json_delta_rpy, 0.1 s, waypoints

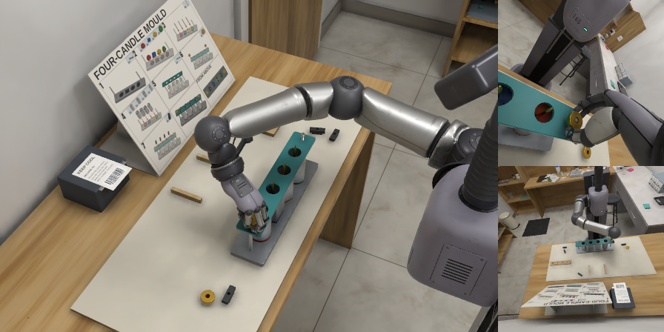R 440 62 126, 0 0 -100, -91 41 0, 27, tips 13 19 104, 20 59 105, 5 59 105, -8 34 55. Base. Camera 123 739 1063, 30 -63 -72, -90 -43 0

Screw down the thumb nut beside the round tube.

{"arm": {"position": {"x": -0.4, "y": 0.0, "z": 0.1}, "rotation": {"roll": -0.2, "pitch": -0.1, "yaw": -40.2}, "grip": 0.13, "thumb": {"thumb_x": 1.3, "thumb_y": 12.0, "thumb_z": -3.0}, "index": {"index_x": -0.5, "index_y": -5.2, "index_z": -1.0}, "middle": {"middle_x": 0.0, "middle_y": -5.1, "middle_z": -1.9}, "ring": {"ring_x": 0.2, "ring_y": 0.3, "ring_z": -1.3}}, "base": {"forward": 0.1, "left": 0.0, "turn_left": 0.0}}
